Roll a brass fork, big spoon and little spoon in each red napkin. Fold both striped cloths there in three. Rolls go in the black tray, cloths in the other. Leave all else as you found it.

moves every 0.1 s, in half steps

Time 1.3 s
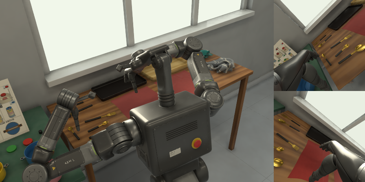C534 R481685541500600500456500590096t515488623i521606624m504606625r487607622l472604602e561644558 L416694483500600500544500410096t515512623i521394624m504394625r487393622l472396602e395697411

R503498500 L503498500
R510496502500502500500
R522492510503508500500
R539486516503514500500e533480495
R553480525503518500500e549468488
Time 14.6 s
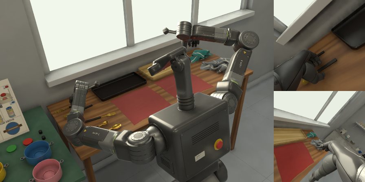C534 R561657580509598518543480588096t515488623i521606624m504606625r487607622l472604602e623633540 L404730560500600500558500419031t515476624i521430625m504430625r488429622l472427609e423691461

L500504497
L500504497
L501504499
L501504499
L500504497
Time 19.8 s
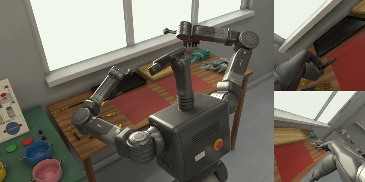C534 R562657580509598518543480588096t515488623i521606624m504606625r487607622l472604602e623633540 L454714561500600500557500418007t516465624i521443626m504443625r487448621l473448609e431686473

L581494500
L581496500
L578496500
L581496500
L581496500
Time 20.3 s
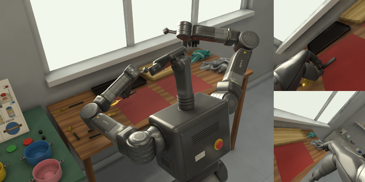C534 R562657580509598518543480588096t515488623i521606624m504606625r487607622l472604602e623633540 L474713561500600499557500418007t516465624i521443626m504443625r487448621l473448609e440686482

L581496500500502500500e542492535
L579500498e544494533
L577514498e544502531
L571528498
L561538499
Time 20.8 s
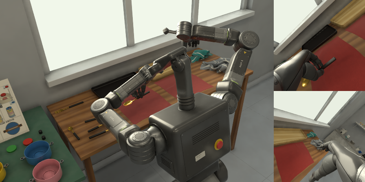C534 R562657580509598518543480588096t515488623i521606624m504606625r487607622l472604602e623633540 L494716562500600499556500417007t516465624i521443626m504443625r487448621l473448609e450686490

L551540500e530510516
L537532499e518492511
L526522498e511480509
L514512498e504486504
Le504494502
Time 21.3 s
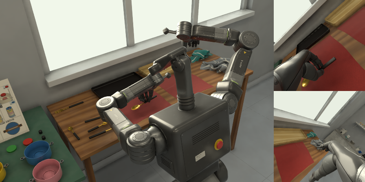C534 R562657580509598518543480588096t515488623i521606624m504606625r487607622l472604602e623633540 L503724562500600499556500417007t516465624i521443626m504443625r487448621l473448609e455685492

hold
hold
hold
L499500499
L500504500501502499500e497490500
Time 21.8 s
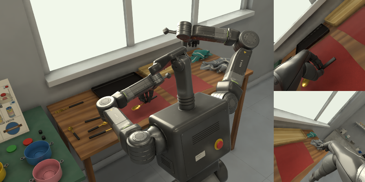C534 R561657580509598518542480588096t515488623i521606624m504606625r487607622l472604602e623632540 L503724562500600499556499417007t516465624i521443626m504443625r487448621l473448609e455685492

L501508499501504499500e497486500
L501510499500504500500e497486500
L503514500500506500500e500498500
L504518502500506500500
L504516502501506499500
